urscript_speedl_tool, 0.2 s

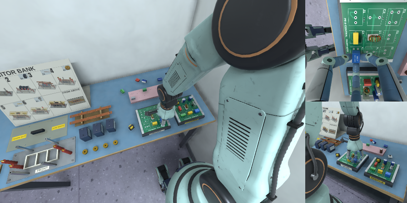R 62 624 287, -1 100 0, 22 0 98, 19, tips 0 -19 146, 15 10 146, -14 8 145. Base. Camera 1489, 0 84 54, 100 0 0

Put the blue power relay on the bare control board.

speedl(in_tool([0.004, -0.002, 0.012, 0.00, 0.00, -0.09]), a=5)
rq_move(247)
set_thumb([0.000, 0.000, 0.000])
set_index([0.000, 0.000, 0.000])
set_middle([0.000, 0.000, 0.000])
set_base([0.000, 0.000, 0.00])
